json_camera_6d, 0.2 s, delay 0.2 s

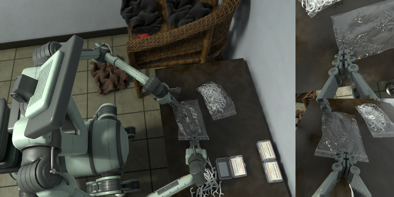R 217 185 1211, 10 -45 89, 99 3 -10, 0. L 137 26 1298, 50 35 79, 11 88 -46, 1. Camera 1644, -8 -46 -89
{"right": {"position": [0.217, 0.185, 1.211], "rotation": [-0.023, -0.894, -0.448, 0.994, 0.026, -0.103], "gripper": 0.000}, "left": {"position": [0.137, 0.026, 1.298], "rotation": [0.861, -0.321, -0.395, 0.115, 0.878, -0.465], "gripper": 0.001}}

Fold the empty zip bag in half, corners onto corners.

{"right": {"position": [0.216, 0.189, 1.218], "rotation": [-0.018, -0.900, -0.436, 0.995, 0.028, -0.100], "gripper": 0.000}, "left": {"position": [0.135, 0.017, 1.277], "rotation": [0.867, -0.309, -0.390, 0.106, 0.881, -0.461], "gripper": 0.000}}
